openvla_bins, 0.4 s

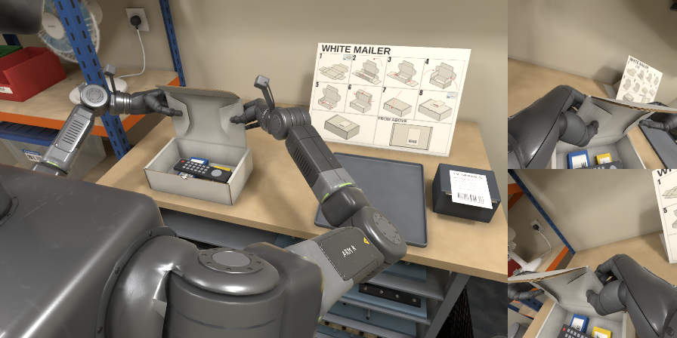R -54 -137 898, -82 19 54, 34 -60 73, 2, tips 14 42 121, 20 58 124, 4 59 123, -13 59 122, -28 61 109. L -207 -162 945, 89 47 0, -32 61 -73, 4, tips 14 -42 120, 21 -60 124, 4 -61 123, -13 -61 122, -27 -62 109. Base. Camera 1470, -7 -78 -62

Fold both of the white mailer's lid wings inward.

130 130 126 127 129 126 0 125 113 135 128 141 133 128 132 129 128 131 129 128 129 128 125 128 127 128 127 129 0 127 132 130 128 125 130 128 128 129 128 128 128 128 130 128 128 128 128
